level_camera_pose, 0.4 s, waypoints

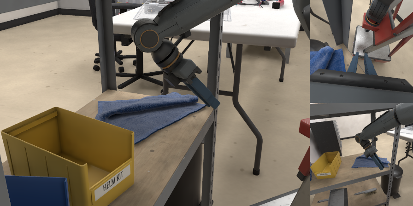R 157 418 954, 66 74 12, 38 -19 -91, 22. Camera 1039, 0 40 92, 100 1 0
R539604489566574512538481409022

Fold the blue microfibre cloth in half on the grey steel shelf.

R504604500550577540577481439022
